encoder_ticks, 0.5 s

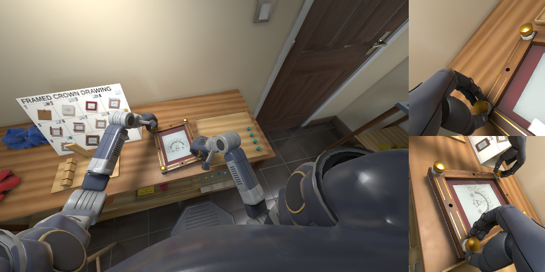R joints 31 -5 -45 114 16 -79 -32, 379 -55 857, 0 -1 -100, 70 72 0, 25, tips 15 26 125, 24 67 125, 6 67 125, -9 40 62, -21 39 56. L joints 35 40 -57 76 33 -62 -1, 593 160 855, 0 0 -100, -93 37 0, 18, tips 16 -30 125, 24 -63 125, 7 -63 125, -10 -41 57, -21 -41 52. Torso joints 620. Base. Head -13 57. Camera 100 -14 1467, 53 -12 -84, -22 -97 0
2405,1994,1540,3342,2231,1152,1681,25,15,26,125,24,67,125,6,67,125,-9,40,62,-21,39,56,2443,2498,1402,2913,2426,1345,2037,18,16,-30,125,24,-63,125,7,-63,125,-10,-41,57,-21,-41,52,620,0,0,2048,1900,2700

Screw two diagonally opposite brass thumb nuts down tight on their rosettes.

2371,2287,1521,3113,2649,919,1221,17,15,32,125,24,62,125,6,62,125,-10,40,66,-21,39,60,2355,2681,1430,2575,2929,1188,1205,3,17,-43,121,23,-57,124,6,-58,123,-11,-42,56,-22,-42,51,620,0,0,2048,1901,2699
